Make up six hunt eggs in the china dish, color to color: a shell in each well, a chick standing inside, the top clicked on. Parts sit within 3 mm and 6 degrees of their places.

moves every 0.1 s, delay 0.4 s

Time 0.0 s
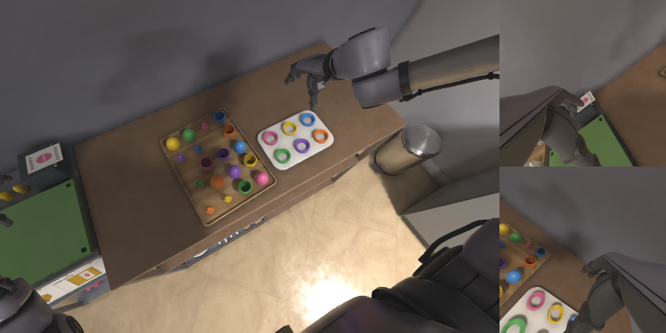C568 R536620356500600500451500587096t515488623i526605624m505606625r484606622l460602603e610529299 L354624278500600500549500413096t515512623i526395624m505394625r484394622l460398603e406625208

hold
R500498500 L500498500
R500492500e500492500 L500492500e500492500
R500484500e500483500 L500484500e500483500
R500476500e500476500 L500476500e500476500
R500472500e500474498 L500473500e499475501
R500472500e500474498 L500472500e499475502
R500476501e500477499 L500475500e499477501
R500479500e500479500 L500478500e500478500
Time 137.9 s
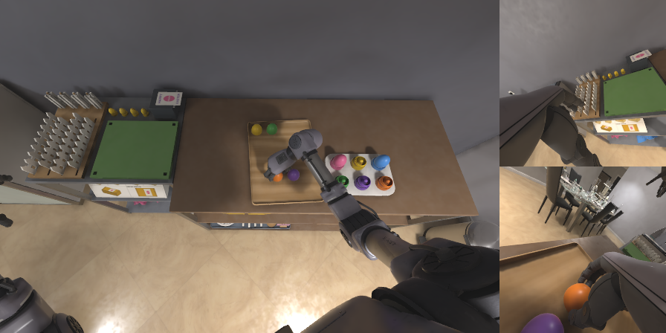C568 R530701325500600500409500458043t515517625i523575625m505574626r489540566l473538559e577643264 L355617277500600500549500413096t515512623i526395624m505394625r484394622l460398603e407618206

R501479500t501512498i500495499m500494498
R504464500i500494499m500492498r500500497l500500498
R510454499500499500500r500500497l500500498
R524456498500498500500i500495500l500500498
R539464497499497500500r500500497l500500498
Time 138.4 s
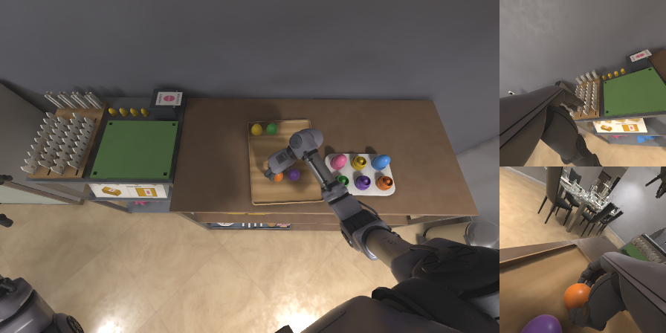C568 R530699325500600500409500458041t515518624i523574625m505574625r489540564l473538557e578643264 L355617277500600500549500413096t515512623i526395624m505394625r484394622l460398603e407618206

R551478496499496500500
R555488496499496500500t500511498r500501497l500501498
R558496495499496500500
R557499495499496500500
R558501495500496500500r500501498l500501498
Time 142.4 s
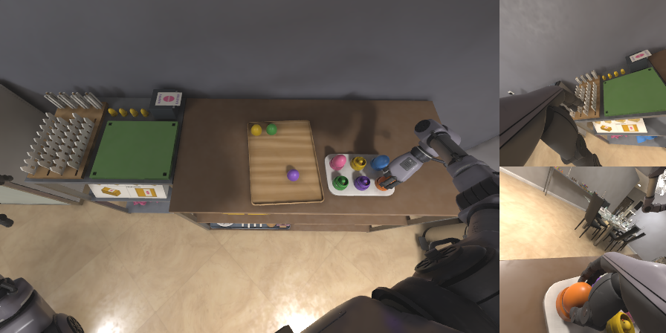C568 R641693317499600499423499436040t515520624i523574625m505575625r488543556l472540551e630604274 L355617277500600500549500413096t515512623i526395624m505394625r484394622l460398603e407618206

Rt502515498i500494499m500492498
hold
R499499500
Rt501516497
hold
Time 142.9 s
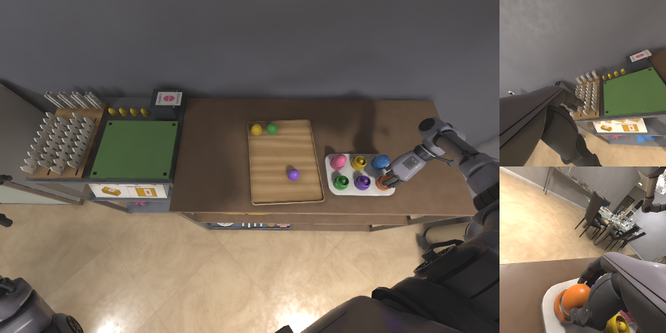C568 R641690317500600500423500436040t515518624i523572625m505573626r488543556l472540551e634599273 L355617277500600500549500413096t515512623i526395624m505394625r484394622l460398603e407618206

hold
R500503500
R500508500t501515498
R499510500t500507499i500497500m500496499
R499507500t500500499i500501500m500499500
Rt500499500m500501500
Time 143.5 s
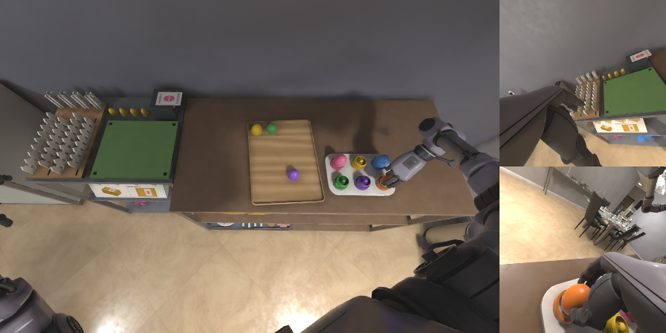C568 R641690317500600500423500436040t515518625i523573625m505573626r488543556l472540551e634598273 L355617277500600500549500413096t515512623i526395624m505394625r484394622l460398603e407618206

Rm500501500
Rt500499500i500501500m500501500
Rt500499500i500502500m500502500
Rt500495500i501506500m500506500r500499501l500500501
Rt500492500i501509500m500509499r500498505l500499504
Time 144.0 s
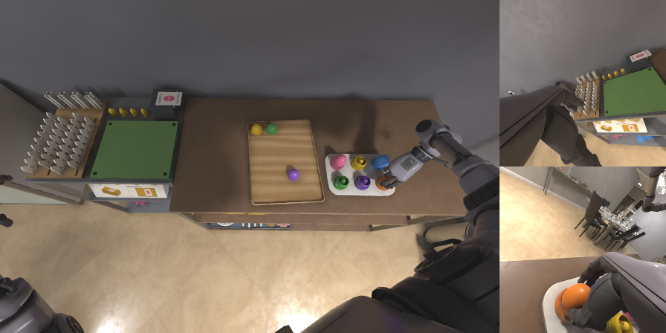C568 R641693317500600500423500436044t515516624i523574625m505575626r488543556l472541551e632602273 L355617277500600500549500413096t515512623i526395624m505394625r484394622l460398603e407618206

Rt500494500m500507499r500499505l501497506
Rt500498500r500499505l501498506
Rt500501500i500501500r500499505
Rr500499505l500500502
Rm500499500
Rl500500501
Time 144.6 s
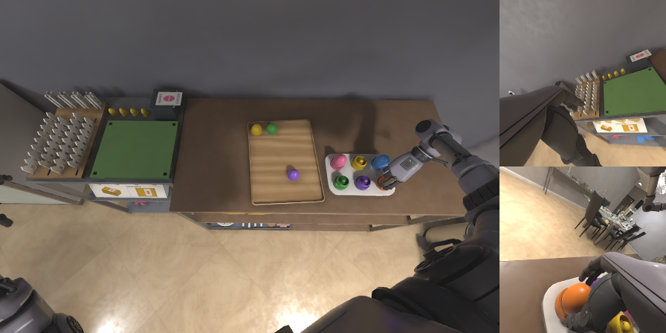C568 R641693317500600500423500436059t515509624i524583626m505583625r488541560l473539555e632602273 L355617277500600500549500413096t515512623i526395624m505394625r484394622l460398603e407618206

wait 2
R501489500
R499477501
R488468503
R471468504500501500500
R454479504500503501500
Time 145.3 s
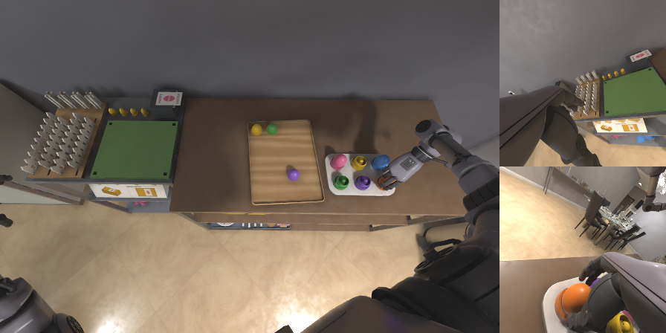C568 R641693317500600500423500436059t515510624i524584626m505584625r489540566l473538559e632602273 L355617277500600500549500413096t515512623i526395624m505394625r484394622l460398603e407618206

R446492504499503501500
R442499504499503501500
R442500506500503501500
R443500507501504501500
R442500507501504501500
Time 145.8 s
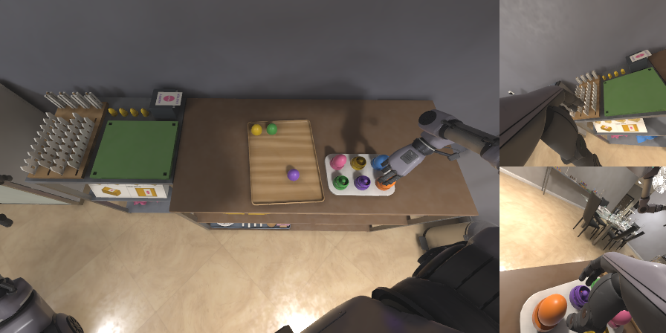C568 R634681318501600500423501437059t515510624i524584626m505584625r489540566l473538559e639580276 L355617277500600500549500413096t515512623i526395624m505394625r484394622l460398603e407618206

R444500506500503501500
R443500506500503501500
R443501506500503500500
R442502507500503500500
R443505507501503500500
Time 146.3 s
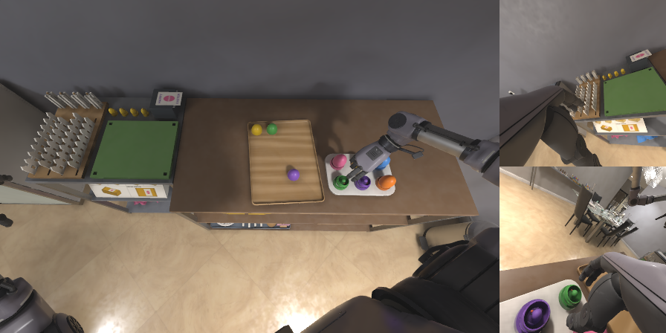C568 R605680321501600500419501442059t515510624i524584626m505584625r489540566l473538559e638587274 L355617277500600500549500413096t515512623i526395624m505394625r484394622l460398603e407618206

R444509506501503500500
R446515505500503500500
R448518505500503500500
R458516505500503500500
R470511503
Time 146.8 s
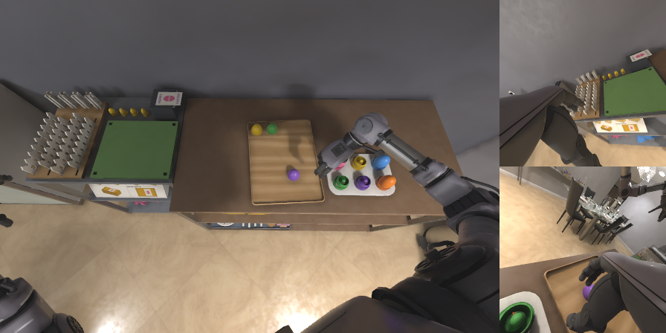C568 R572680324500600500416500446059t515510624i524584626m505584625r489540566l473538559e625614270 L355617277500600500549500413096t515512623i526395624m505394625r484394622l460398603e407618206

R485506502
R495502500
hold
hold
R500507500
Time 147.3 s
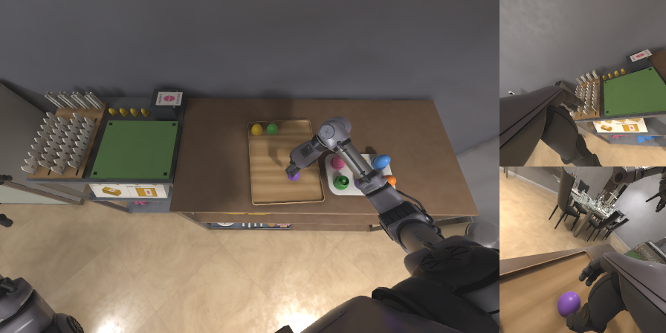C568 R549688326500600499413500450059t515510624i524584626m505584625r489540566l473538559e599634268 L355617277500600500549500413096t515512623i526395624m505394625r484394622l460398603e407618206

R500515500
R500523500
R500526500
R500523500
R500516500t500502500i500499500m500498500
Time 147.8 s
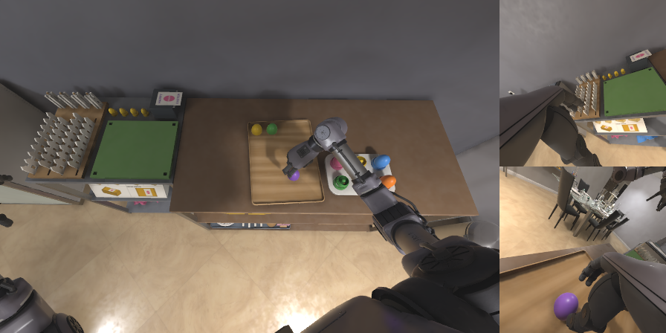C568 R548689326500600500413500450059t515510624i524584626m505584625r489540566l473538559e597635268 L355617277500600500549500413096t515512623i526395624m505394625r484394622l460398603e407618206

R500509500t500505500i500495500m500495500
R500505500t500508500i499492500m500492500
Rt500510500i499490500m500490500
Rt500511500i499489500m500489500
Rt500498500i499494500m500500499
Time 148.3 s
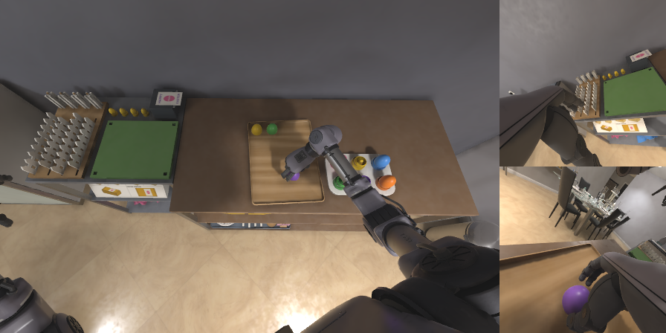C568 R548700326500600500413500450059t515510624i524584626m505583625r489540566l473538559e592638267 L355617277500600500549500413096t515512623i526395624m505394625r484394622l460398603e407618206

Rt500502499i500499499m500499499
R500499500t501508498i500499499m500498499r500500498l500500499
R500491500t501514498i500497499m500495499r500500497l500500497
R501481500
R504467500i500494499m500493498r500500497l500500498
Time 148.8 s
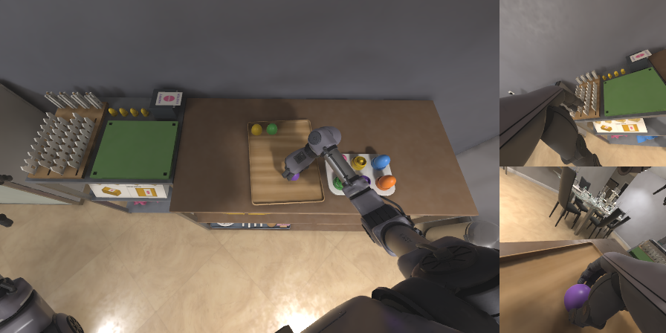C568 R548701326500600500413500450042t515517625i523573626m505574626r489540566l473538559e591638267 L355617277500600500549500413096t515512623i526395624m505394625r484394622l460398603e407618206

R508456499500498500500i499493499m500492498r500500497l500500498
R520455498500496500500l500500498
R533462496500495500500r500500497l500500498
R545476494499495501500
R551487493499495501500t501512498i500495499m500494499r500501497l500501498
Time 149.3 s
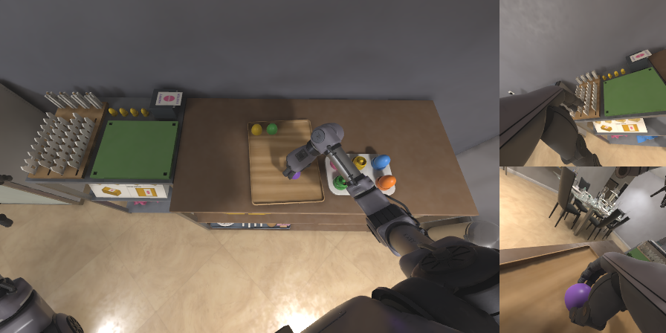C568 R548696326500600500413500450040t515519624i523574625m505574625r489540563l473538557e596637267 L355617277500600500549500413096t515512623i526395624m505394625r484394622l460398603e407618206

R554495493499495500500
R555498492500495500500
R554500493500495500500r500501499l500501498
R555500493500495500500
R555500493499494500500
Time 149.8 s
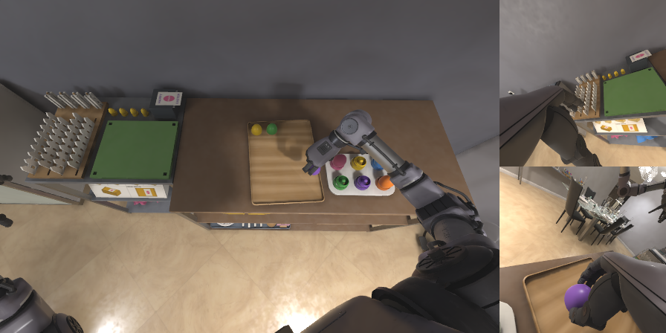C568 R565678324500600500417500444039t515519624i523572625m505573625r488541558l473538554e621618270 L355617277500600500549500413096t515512623i526395624m505394625r484394622l460398603e407618206

R554500492499494500500
R553500492500495500500
R552500493500495500500
R544499495500496500500
R532500495500497500500
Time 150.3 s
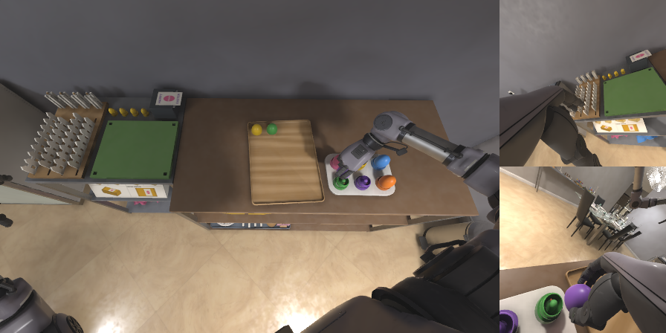C568 R591677321500600501422500437039t515519624i523572625m505573625r488542556l472540551e637591274 L355617277500600500549500413096t515512623i526395624m505394625r484394622l460398603e407618206

R516500497500498499500
hold
R500500499
hold
hold
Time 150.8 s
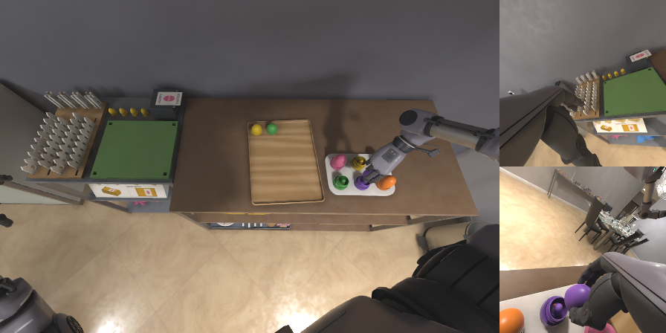C568 R617677318499600501428500430039t515519624i523572625m505573625r488542556l472540551e639574279 L355617277500600500549500413096t515512623i526395624m505394625r484394622l460398603e407618206

R501509500t501514497i500494499m500493497r500501500
R501519500t501518497i500492499m500491497
R500530499t501518496
R500532501t501519496i499491498m500489497
R499527501500500500500r500500499
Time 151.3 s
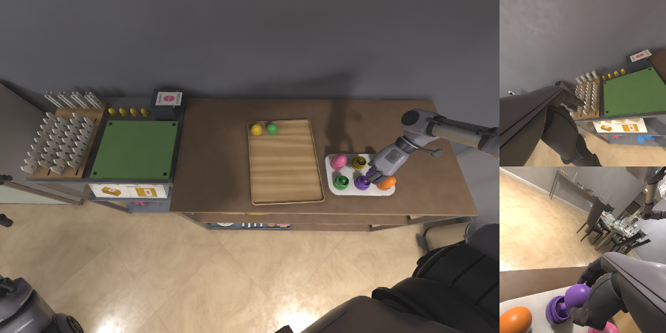C568 R619677317500600500429501430039t515519624i523572625m505573625r488542556l472540551e639574279 L355617277500600500549500413096t515512623i526395624m505394625r484394622l460398603e407618206

R499519500
R501513500l500501500
R501512500
R500512500
R499513499
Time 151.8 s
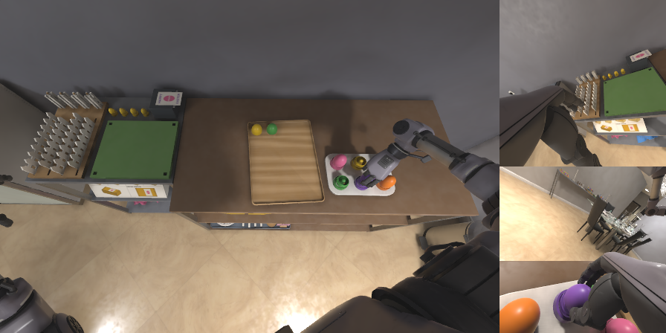C568 R619689317500600500429500430038t515519624i523572625m505573625r488543556l472540551e635598270 L355617277500600500549500413096t515512623i526395624m505394625r484394622l460398603e407618206

R499513499
R499512499
R499506499i499488498m500488498
R499500499
R499494499
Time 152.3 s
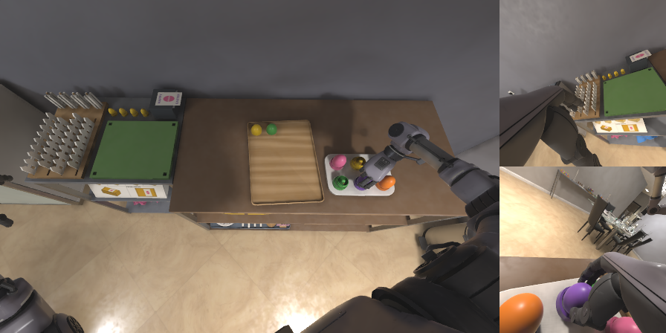C568 R619693317500600500429500430040t515520624i523574625m505575624r488543555l472541551e633603269 L355617277500600500549500413096t515512623i526395624m505394625r484394622l460398603e407618206

R499490500
R500491500
R500495500
hold
hold
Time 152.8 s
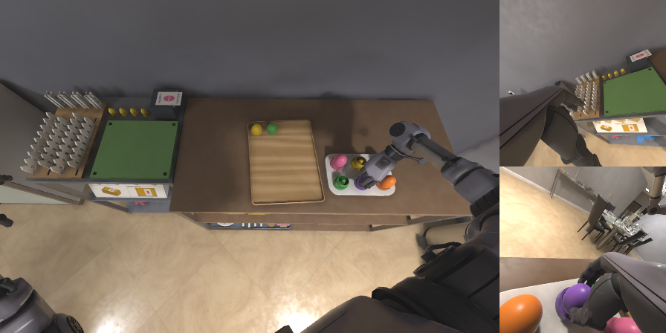C568 R619692317500600500429500430040t515519624i523573625m505574625r488543555l472541551e634601270 L355617277500600500549500413096t515512623i526395624m505394625r484394622l460398603e407618206

hold
hold
R501500500
Rt502521495i499490498
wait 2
R500505500
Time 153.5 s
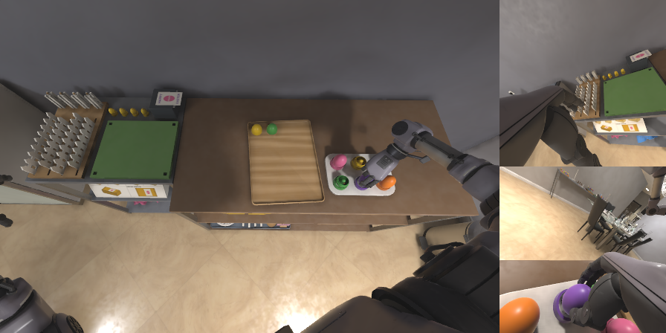C568 R619690317500600500429500430040t515519624i523572625m505573625r488543555l472541551e636598270 L355617277500600500549500413096t515512623i526395624m505394625r484394622l460398603e407618206

R500510500t502515497i499493499m500492498
R499510500t501505500i500498500m500497500
Rt500499500i500501500m500501500
R500502500
Rt499500500m500501500
Rt499499500i500501500m500501500
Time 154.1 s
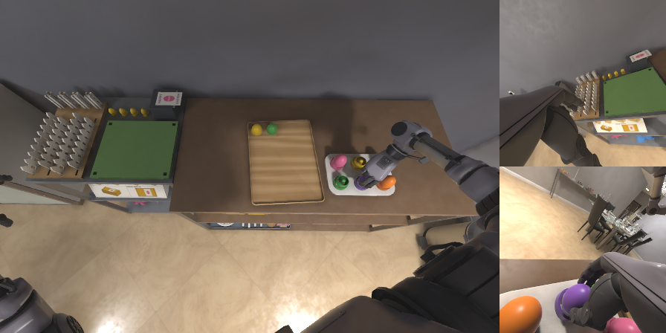C568 R619692317500600500429500430040t515519624i523573625m505574625r488543555l472541551e635600270 L355617277500600500549500413096t515512623i526395624m505394625r484394622l460398603e407618206

Rt499498500i500503500m500503500
Rt500494500i501508500m500507500r500499503l500499502
Rt500492500i501509500m500508500r500497506l501498505
Rt501495500i501506500m500505500r500498507l501497506
Rt500499500i500502500r500499506l500498505
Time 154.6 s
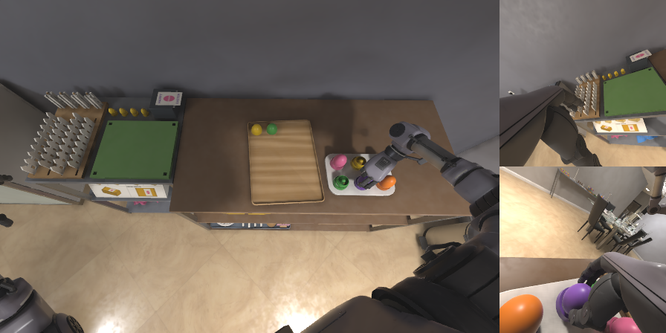C568 R619693317500600500429500430045t515516624i523575625m505576625r488543555l472541551e634602269 L355617277500600500549500413096t515512623i526395624m505394625r484394622l460398603e407618206

Rr500500505l500499503
Rl500500502
hold
Rl500500501
hold
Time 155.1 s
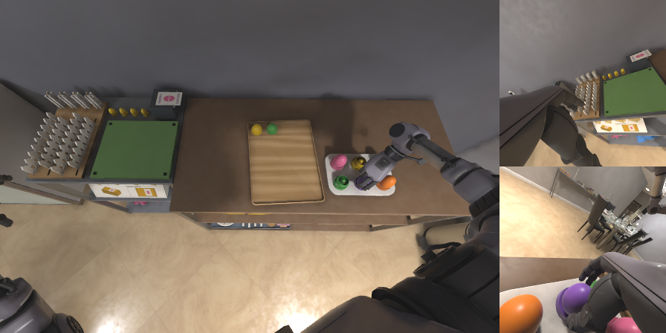C568 R619693317500600500429500430059t515509624i524584625m505584625r489540563l473537558e634602269 L355617277500600500549500413096t515512623i526395624m505394625r484394622l460398603e407618206

hold
R501489500
R499478502
R490468508500504500500
R478468515500509500500
R467478524500514500500
R459491530500517501500
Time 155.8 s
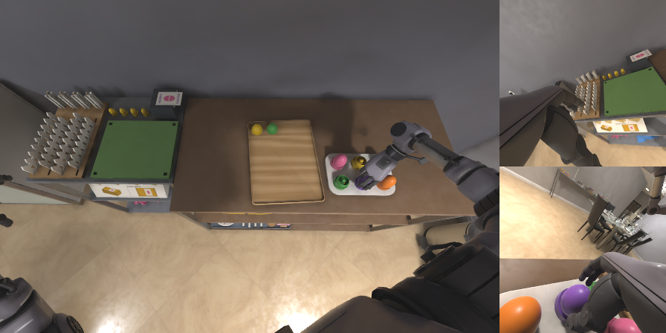C568 R619690317500600500429500430059t515510624i524584625m505584625r489541566l473537559e635600270 L355617277500600500549500413096t515512623i526395624m505394625r484394622l460398603e407618206

R453500532500519501500
R454501532500520501500
R454500534500520501500
R455500534500520500500
R454500534501520500500
